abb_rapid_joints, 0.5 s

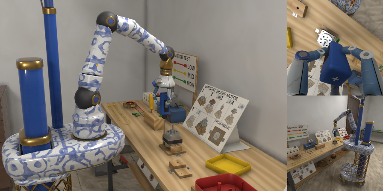R joints -31 15 -27 110 10 58 -90, 453 53 243, -2 2 -100, 2 100 2, 41, tips 0 -26 145, 24 13 144, -27 15 145. Torso joints 543. Base. Camera -176 -1250 656, 36 90 -25, 93 -37 0
MoveAbsJ [-30.6,14.7,-27.5,110.4,9.6,58.0,-90.3], vmax, fine, tool0;
g_MoveTo 40.7;
Set_thumb [0.0,-26.3,144.9];
Set_index [24.4,12.7,144.3];
Set_middle [-27.4,14.9,145.3];
Set_torso [543.4];
Set_base [0.0,0.0,0.0];

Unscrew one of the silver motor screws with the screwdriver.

MoveAbsJ [-30.6,14.3,-27.4,110.0,9.2,59.1,-90.0], vmax, fine, tool0;
g_MoveTo 26.1;
Set_thumb [0.0,-9.6,137.9];
Set_index [2.8,0.2,133.3];
Set_middle [-1.0,0.4,132.4];
